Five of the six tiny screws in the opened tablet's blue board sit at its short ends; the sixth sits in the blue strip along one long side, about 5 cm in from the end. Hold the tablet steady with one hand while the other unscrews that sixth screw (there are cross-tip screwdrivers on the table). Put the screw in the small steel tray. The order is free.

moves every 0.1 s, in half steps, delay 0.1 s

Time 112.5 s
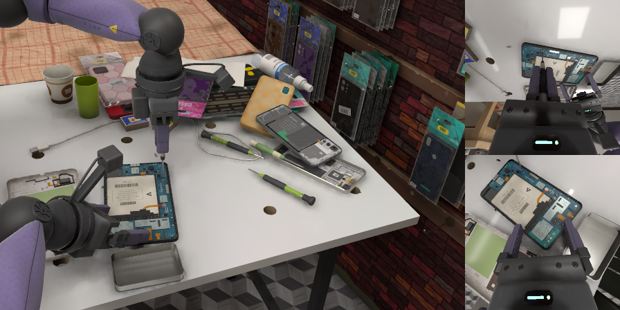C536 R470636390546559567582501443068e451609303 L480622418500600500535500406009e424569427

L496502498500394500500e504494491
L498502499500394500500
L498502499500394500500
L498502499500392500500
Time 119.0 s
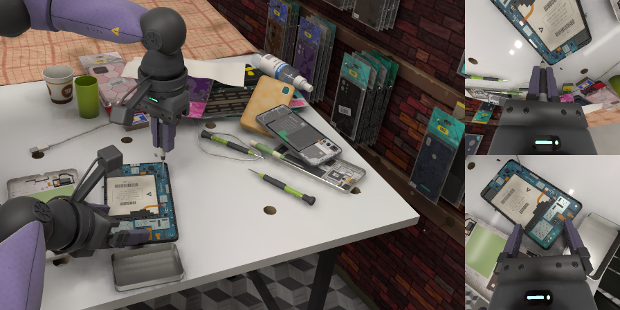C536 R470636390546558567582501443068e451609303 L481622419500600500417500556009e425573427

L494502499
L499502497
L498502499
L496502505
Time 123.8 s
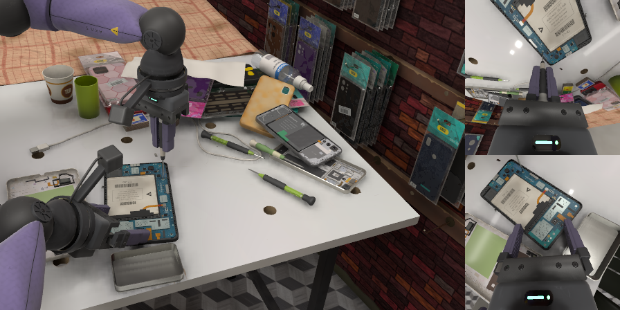C536 R470636390546558567582501443068e451609303 L480622419500600500417500556009e425573428

L497500497
L496500500
hold
hold
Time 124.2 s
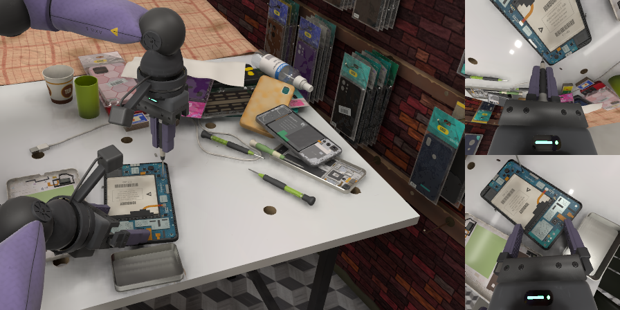C536 R470636390546559567582501443068e451609303 L480622419500600500417500556009e425573428

L496502500500456500500e503494493
L496502500500412500500
L496502500500396500500
L496504500498394499500
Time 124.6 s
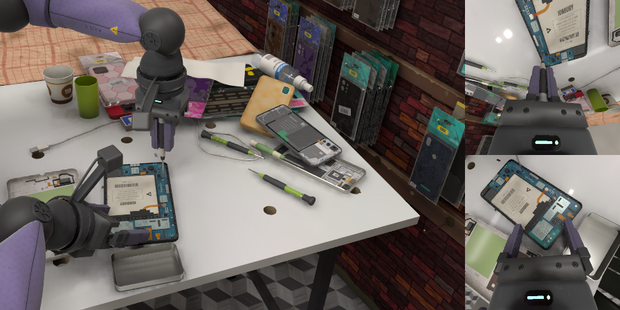C536 R470636390546559567582501443068e451609303 L480622419500600501402500517009e425571427

R498514499 L496504500498394499500
L496502500500394500500
L496502498500394500500
L496504498500394500500
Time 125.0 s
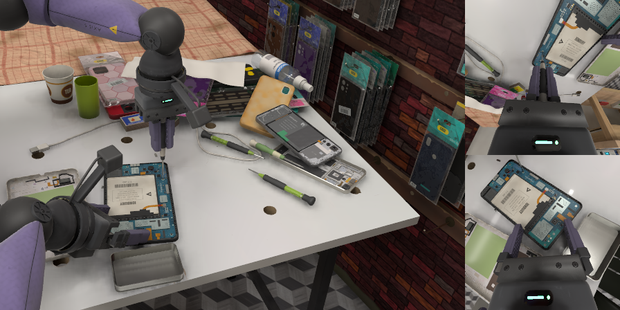C536 R470636390546558567582501443068e451609303 L480622419500600500419500441009e424571427

L496504498500394500500
L496502498500394500500
L496502498500394500500
L496504498501392498500
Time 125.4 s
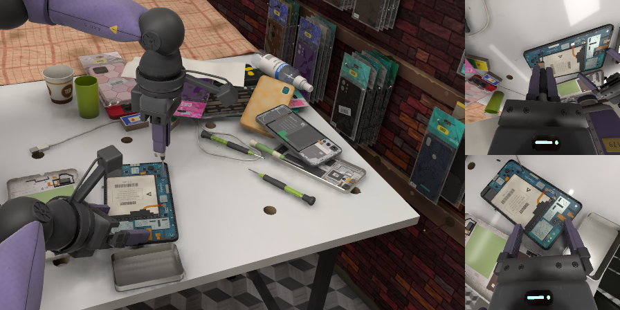C536 R470636390546558567582501443068e451609303 L480622418500600500486500401009e425570427

R498512499 L496504498501392498500
L496504498498394499500
L496504498498394499500
L496504498500394500500
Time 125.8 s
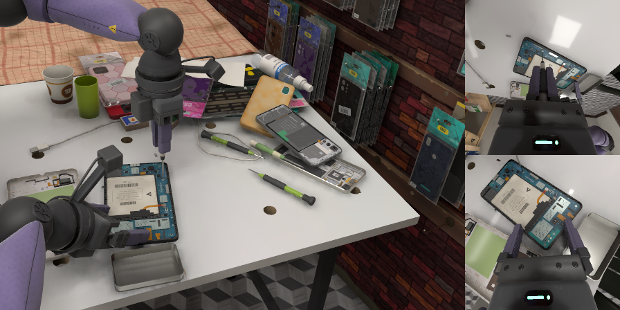C536 R470636390546558567582501443068e451609303 L480622418500600500562500421009e424569427

L498504499500394500500e506494487
Re498504504 L498504499500394500500
L498504499500394500500
L498504499500394500500
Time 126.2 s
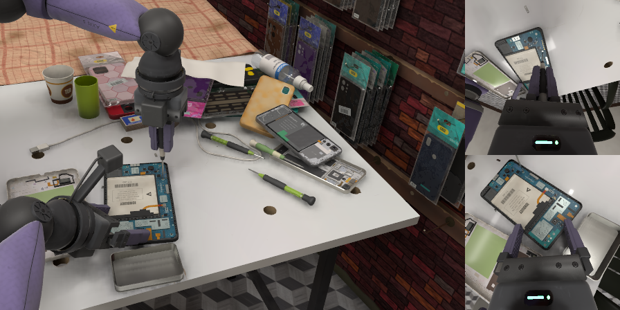C536 R470636390546558567582501443068e450609303 L480622418500600501599500490009e425567426

R501514498 L498504499498394499500
L497504501498394499500
L497504501498394499500
L498504499499402502500
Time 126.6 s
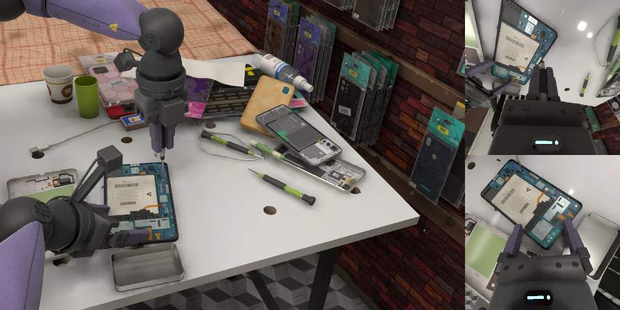C536 R470636390546558567582501443068e450609303 L480622418501600500576499565009e425567425

L498504499499440502500
L498504499500478500500
hold
hold
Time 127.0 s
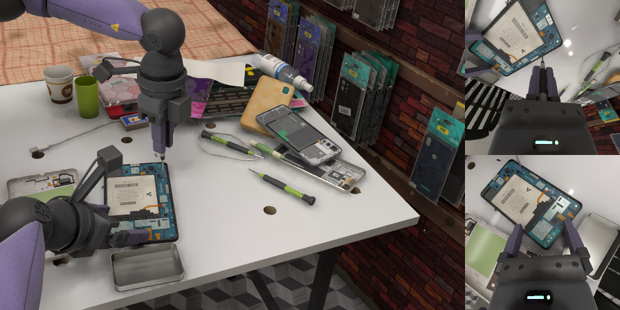C536 R470636390546558567582501443068e450609303 L480622418500600500547500588009e425566424

L496500500
L496496500500508500500
L496496498499546502500
R500512500 L496496498500584500500
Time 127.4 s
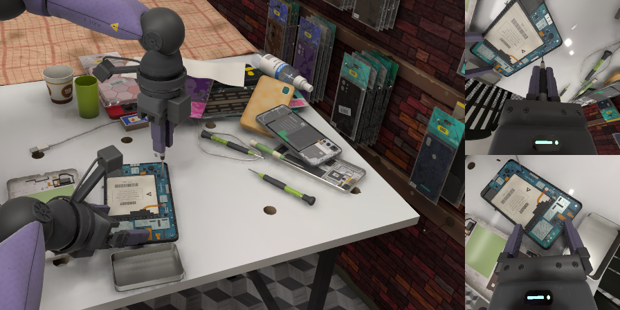C536 R470636390546558567582501443067e450609302 L480622418500600500553500585009e425566425

L496498498500602500500
L496498500500604500500
L496500500500604500500
L496500500501604498500
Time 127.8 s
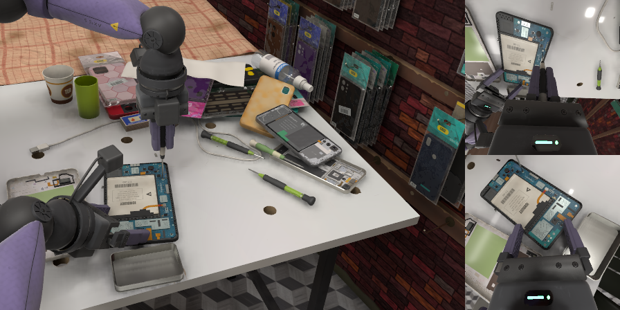C536 R470636390546559567582501443068e451609303 L480622418500600500597500524009e425567425

L496498500501606498500
L496498500500606500500e503502499
L496500500500604500500
L496500500500604500500
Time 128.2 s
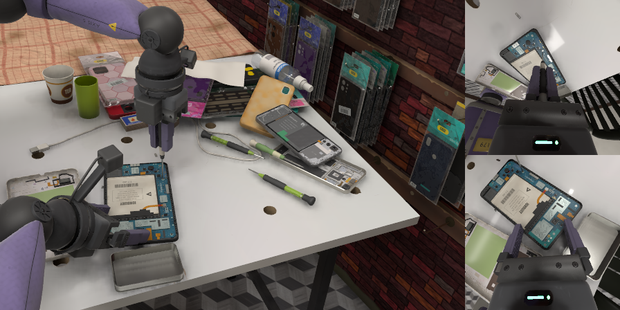C536 R470636390546559567582501443068e451609303 L480622418500600500585500447009e424568427

L495500502500606500500
L497498503500606500500
L497498501500606500500
L497500501500604500500
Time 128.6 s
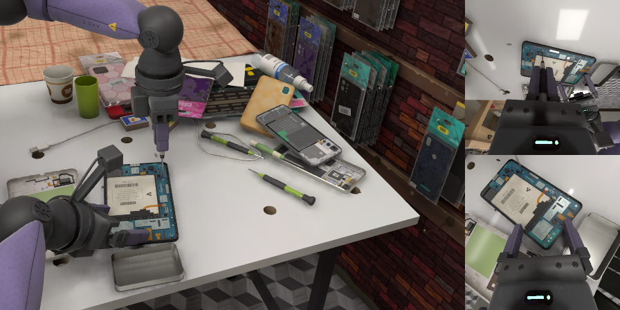C536 R470636390546559567582501443068e451610303 L480622418500600500521500402009e424569427

L497500501500604500500
L497500501500604500500
L497500501500606500500
L497500501500606500500
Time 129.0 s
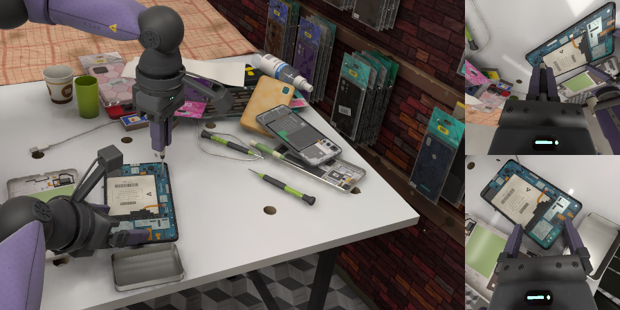C536 R470636390546559567582501443068e451610303 L480622419500600500444500417009e424570428

L497498501500606500500
L497498501500606500500
L499500502500604500500
L498502499500604500500
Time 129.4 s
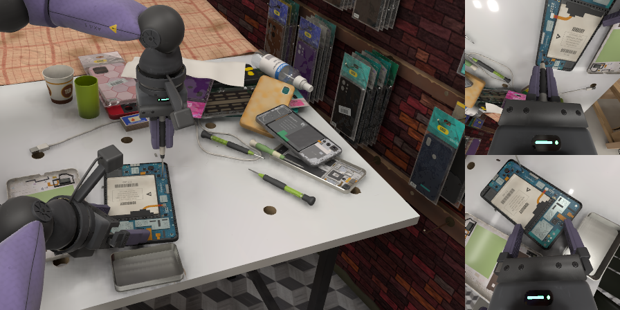C536 R470636390546559567582501443068e451610303 L480622419500600500402500483009e424571428

L498500499500606500500
L498500499500598500500
L498500499500560500500
L496500500500522500500
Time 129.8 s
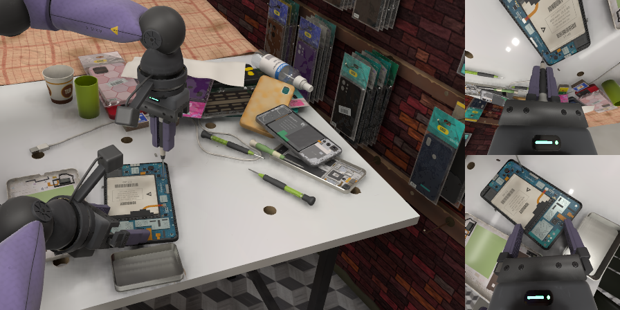C536 R470636390546559567582501443068e451610303 L480622419500600500415500553009e425573428

L496500500
hold
hold
hold
L498502499
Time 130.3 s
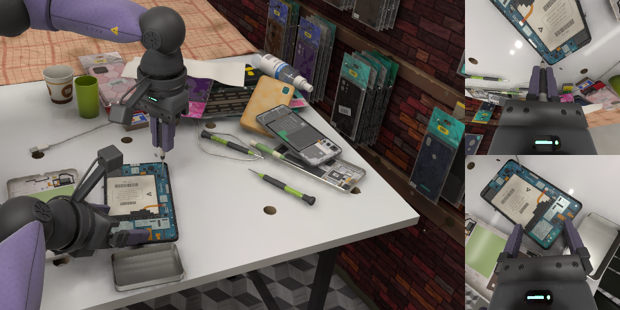C536 R470636390546559567582501443068e451610303 L480622419500600500418500557009e425573428

L497502501
L498502504
L496502500
L495502497
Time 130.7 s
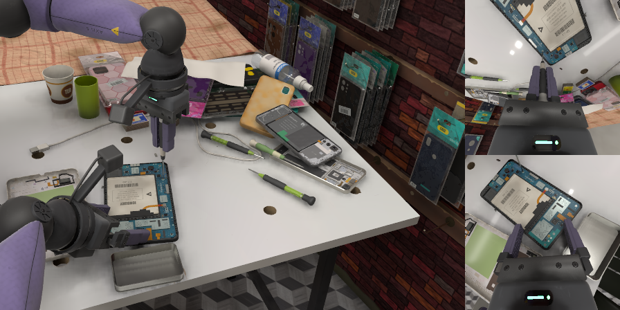C536 R470636390546559567582501443068e451610303 L480622419500600500418500557009e425573427

L496502498
L500502500
L497502501
L494502499
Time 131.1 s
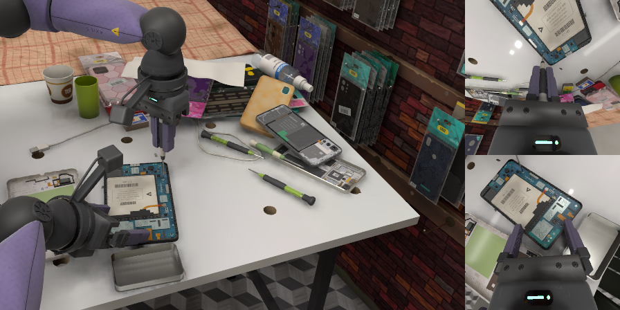C536 R470636390546559567582501443068e451610303 L480622419500600500417500557009e425573427

L496500498
L499502497
hold
L497502501
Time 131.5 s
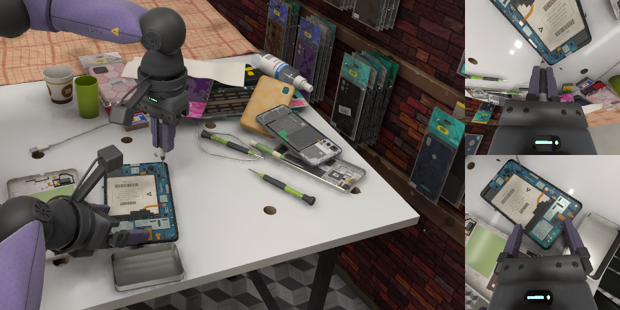C536 R470636390546559567582501443068e451610303 L480622419500600500417500557009e425573427

hold
hold
hold
L496502500500456500500e499494497
L496504500500410500500
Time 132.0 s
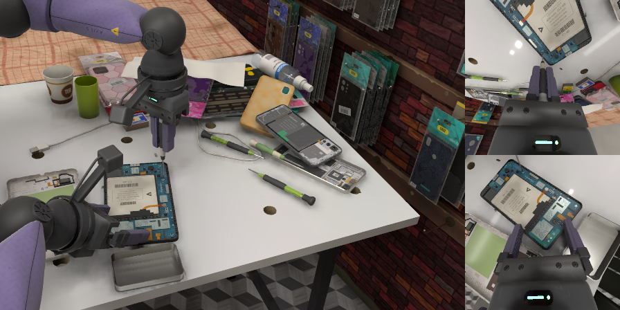C536 R470636390546559567582501443068e451610303 L480622419500600500418500557009e425573427

L496504500500396500500
L496504500500394500500
L496504500500392500500
L496504500500394500500
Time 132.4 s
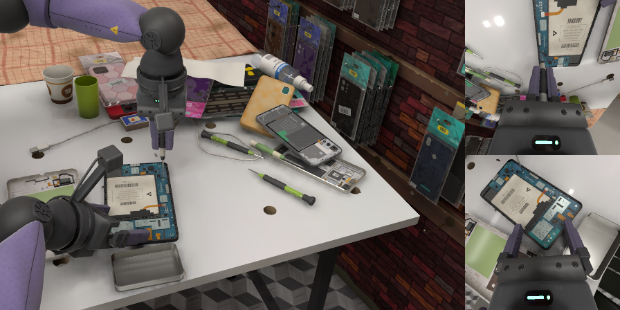C536 R470636390546559567582501443068e451610303 L480622419500600500401500488009e425572427

L496504498500394500500
L496504498500394500500
L496504498500394500500
L496504498500392500500
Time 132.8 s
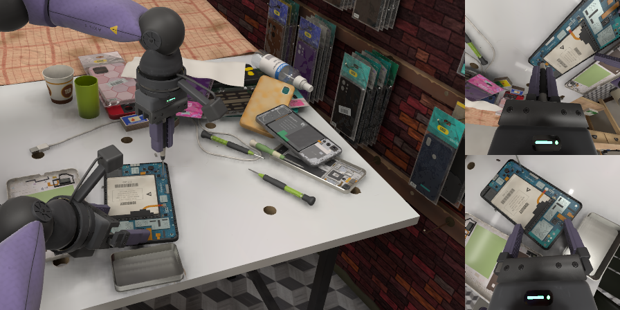C536 R470636390546559567582501443068e451610303 L480622419500600500440500420009e425571427

L496504498500392500500
L496504498500394500500
L496504498500394500500
L496504498500394500500e503492493
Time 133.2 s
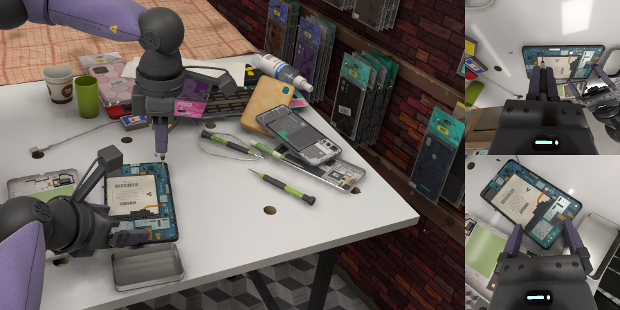C536 R470636390546559567582501443068e451610303 L480622418500600500516500401009e425570427

L496504498500394500500
L498504499500394500500
R498514499 L498504499500392500500
L498504499500392500500
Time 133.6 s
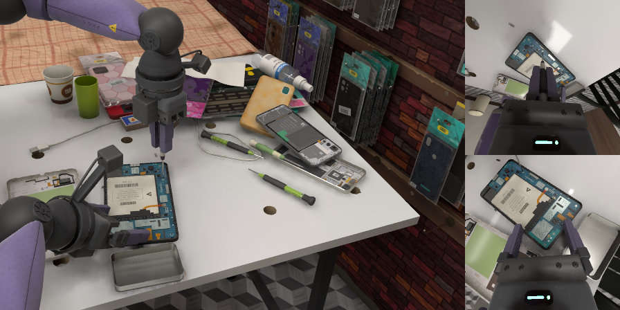C536 R470636390546559567582501443068e451609303 L480622418500600500582500443009e425568426

L498504499500394500500
L498504499500394500500
L498504499500394500500
L498504499500394500500
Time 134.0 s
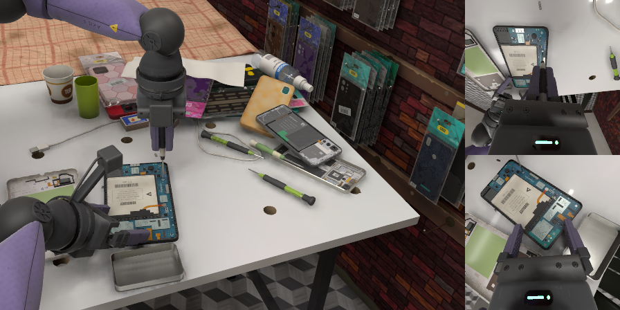C536 R470636390546558567582501443068e450609303 L480622418500600500598500520009e425567425

L497504501500392500500
L497504501498400499500
L497504501498438499500
hold
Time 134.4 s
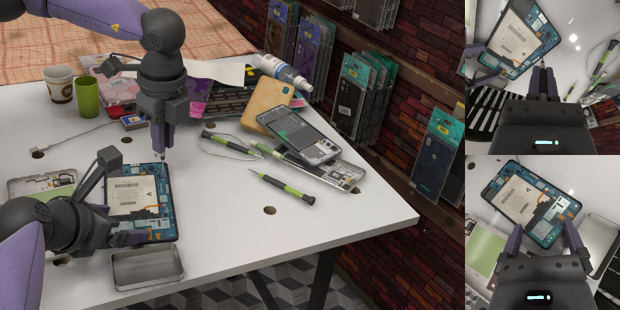C536 R470636390546558567582501443068e450610303 L480622418500600500556500583009e425566424

L498504499500496500500
hold
hold
L497500501
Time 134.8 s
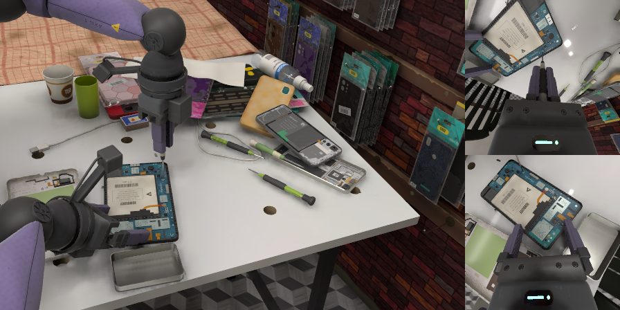C536 R470636390546558567582501443068e450609303 L481622418500600500548500588009e425566424

L497498501500508500500
L496496498500544500500
L496496498500584500500
R498512499 L496498500500602500500
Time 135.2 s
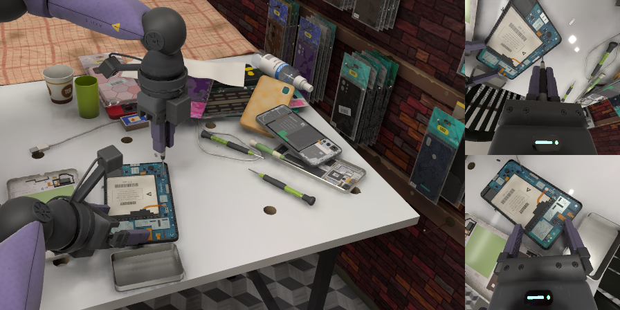C536 R470636390546558567582501443068e450610303 L481622418500600500567500574009e425566424

L496500500500604500500
L494498499500604500500
L494498499500604500500
L496500500500606500500
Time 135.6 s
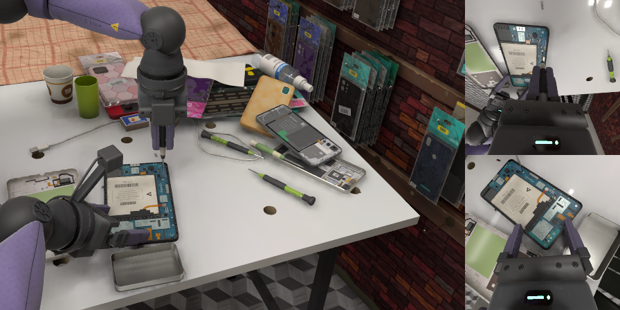C536 R470636390546559567582501443068e451609303 L480622418500600500600500504009e425567426

L496500500500606500500
L495500502500604500500
L495500502500604500500
L496498500498604499500
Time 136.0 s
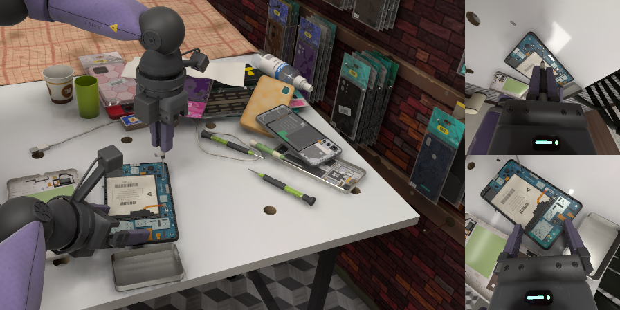C536 R470636390546559567582501443068e450609303 L480622418500600501573501431009e425569427

L497498501500606500500
L497500501500606500500
L497500501500604500500
L497500501500604500500e500502496
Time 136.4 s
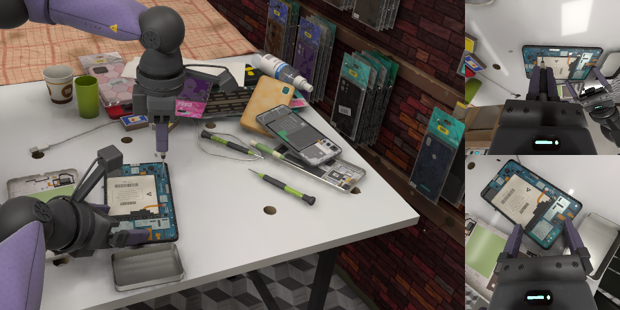C536 R470636390546559567582501443068e451609303 L480622418500600500501500400009e424570427

L497500501500606500500
L497498501500606500500
R501514498 L496498500500604500500
L496500500500604500500
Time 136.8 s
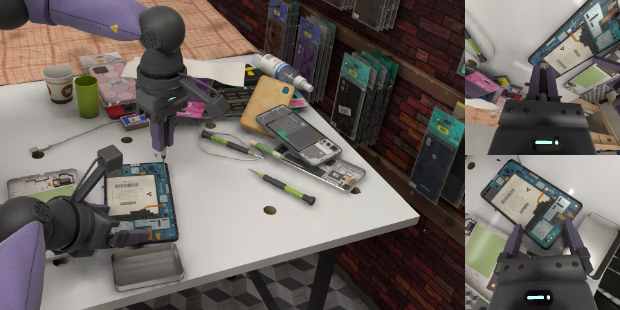C536 R470636390546558567582501443068e451610303 L480622419500600500429500430009e425570427

L497500501500606500500
R498512499 L497500501500606500500
L498500499500606500500
R498514499 L498500499499604502500
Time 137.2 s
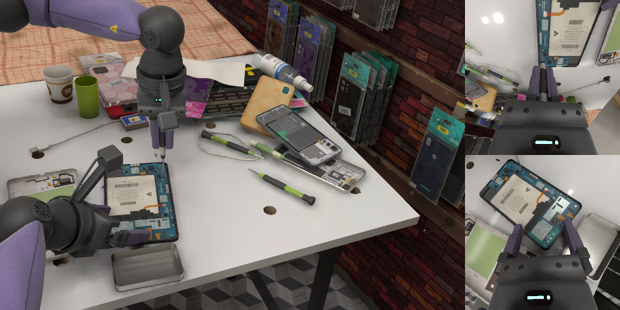C536 R470637390546559567582500443067e451610303 L480622419500600500400500503009e424571428

L498500499500598500500
L498500499500562500500
hold
hold
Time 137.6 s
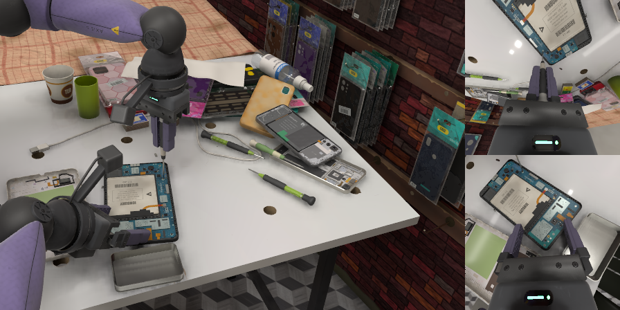C536 R470637390546558567582500443067e450610303 L481622419500600500417500556009e425573427

L496500500
hold
hold
L496502500
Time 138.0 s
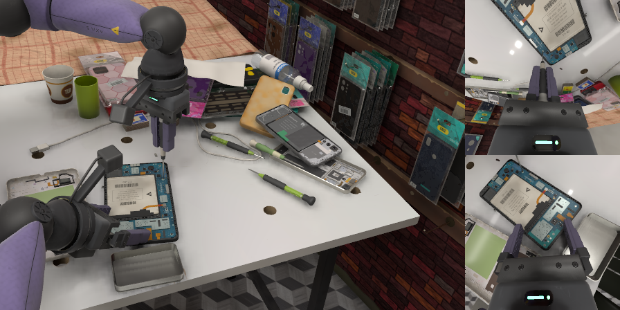C536 R470637390546558567582500443067e451610303 L481622419500600500417500556009e425573427

L496502500500502500500
hold
L495502502
L496502498
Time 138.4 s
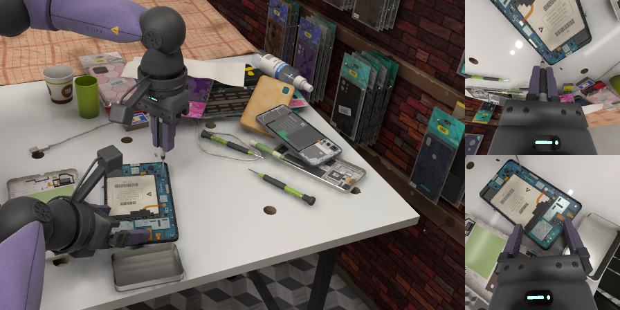C536 R470637390546558567582500443067e451610303 L480622419500600500418500557009e425573427

L497502497
L498502499
L497502503
L496502500
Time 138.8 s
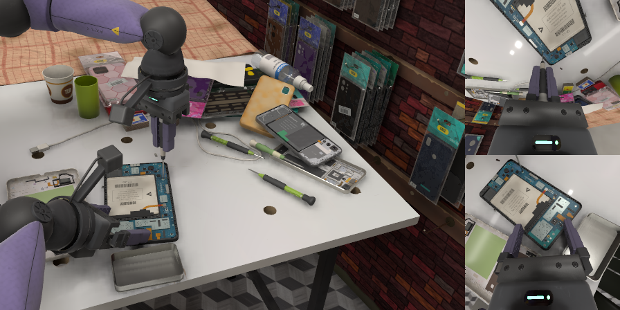C536 R470637390546558567582500443067e451610303 L481622419500600500418500557009e425573427

L495502497
L496502498
L500502500
hold
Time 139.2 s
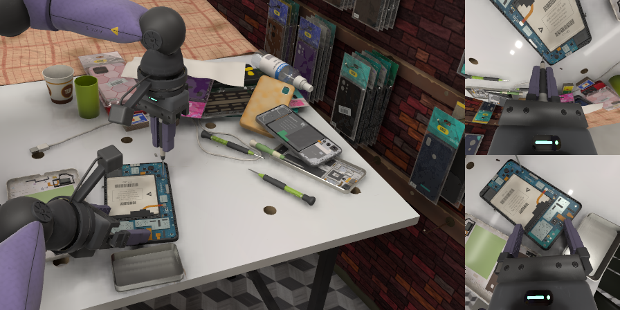C536 R470637390546558567582500443067e451610303 L480622419500600500418500557009e425573427

L496502500
L496502500501500498500
hold
hold
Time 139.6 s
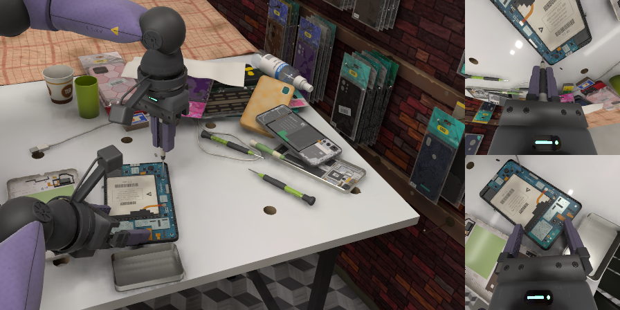C536 R470637390546558567582500443067e451610303 L480622419500600500418500557009e425573427

L494502499
hold
L496502498
L500502500
L497502501
